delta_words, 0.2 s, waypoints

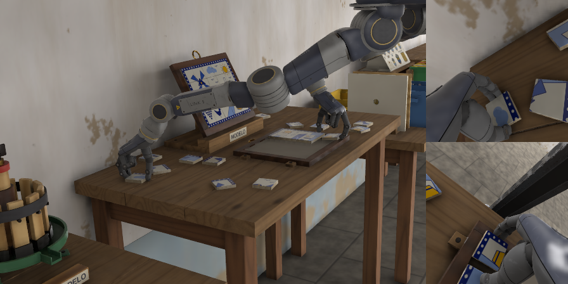R 376 484 1758, -11 99 8, 81 14 -56, 69, tips 15 5 124, 24 88 125, 6 88 125, -10 40 62, -22 39 55. L -246 508 1473, 0 100 1, 92 0 -38, 49, tips 15 -15 124, 23 -80 125, 7 -79 125, -10 -41 58, -21 -40 53. Base. Camera 522, -1 27 96, 100 5 0

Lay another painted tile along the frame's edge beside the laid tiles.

R left 10 away 9 tipaway 0 open 1t501500500i500500500r500500502l500500501 L right 1 down 4 close 15t502471493i499513498m500515497r500499499l500499498
